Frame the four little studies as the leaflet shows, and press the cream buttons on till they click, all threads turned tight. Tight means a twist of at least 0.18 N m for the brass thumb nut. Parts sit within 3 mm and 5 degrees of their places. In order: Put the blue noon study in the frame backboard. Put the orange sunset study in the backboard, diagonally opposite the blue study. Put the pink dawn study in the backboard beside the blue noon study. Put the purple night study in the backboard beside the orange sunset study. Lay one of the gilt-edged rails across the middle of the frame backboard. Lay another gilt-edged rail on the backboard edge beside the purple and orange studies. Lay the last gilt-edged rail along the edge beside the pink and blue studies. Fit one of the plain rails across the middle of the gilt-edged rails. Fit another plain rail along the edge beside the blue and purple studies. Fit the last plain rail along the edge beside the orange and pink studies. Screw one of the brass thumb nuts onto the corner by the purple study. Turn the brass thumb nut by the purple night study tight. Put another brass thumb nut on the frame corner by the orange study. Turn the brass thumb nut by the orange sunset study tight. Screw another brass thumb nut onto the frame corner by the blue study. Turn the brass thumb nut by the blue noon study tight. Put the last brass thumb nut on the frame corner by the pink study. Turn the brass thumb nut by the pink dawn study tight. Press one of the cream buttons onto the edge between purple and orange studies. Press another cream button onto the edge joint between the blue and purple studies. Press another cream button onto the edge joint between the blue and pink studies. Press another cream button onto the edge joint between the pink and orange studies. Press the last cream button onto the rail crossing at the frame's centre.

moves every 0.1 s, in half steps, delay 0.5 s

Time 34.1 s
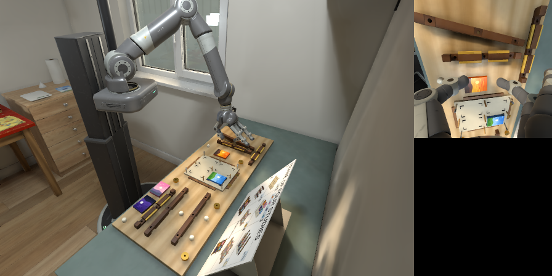C532 R531658495513599490575484435057t500458666i530624657m500539668r470625657e476508532

R483512483503572500500
R489510488503548500500
R495510491500524500500
R497506497500510500500
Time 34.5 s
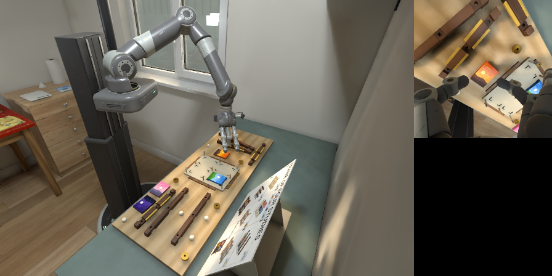C532 R526659489501599488505487401058t500458666i530624657m500539668r470625657e475520545

R498504501
hold
hold
hold
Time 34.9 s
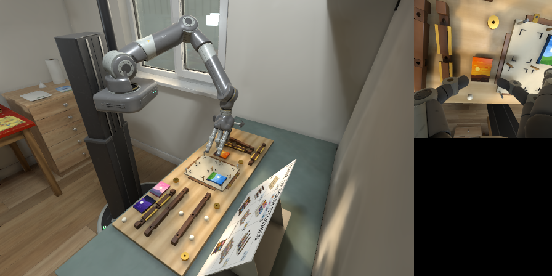C532 R522661486495599491452490413058t500458666i530624657m500539668r470625657e476528548

R500506500
R498514501
R498530501
R500542500
